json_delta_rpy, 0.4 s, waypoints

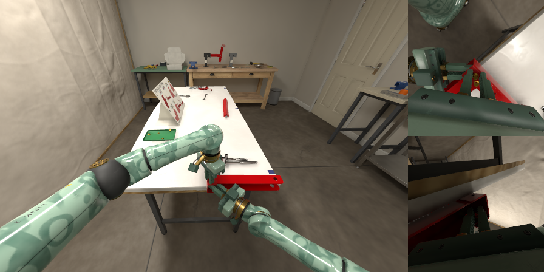R 528 -35 36, 68 73 1, -73 68 -2, 10. L 531 -23 73, 0 -1 -100, 82 58 0, 17. Base. Head 0 35. Camera 179 0 531, 82 0 -57, 0 -100 0

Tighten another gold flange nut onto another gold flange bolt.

{"right": {"position": {"x": 0.3, "y": -0.1, "z": 0.4}, "rotation": {"roll": 0.1, "pitch": -0.1, "yaw": -0.1}, "grip": 0.00}, "left": {"position": {"x": -2.4, "y": -4.1, "z": 0.7}, "rotation": {"roll": 0.4, "pitch": 0.2, "yaw": 51.5}}, "base": {"forward": -0.1, "left": 0.0, "turn_left": 0.0}}
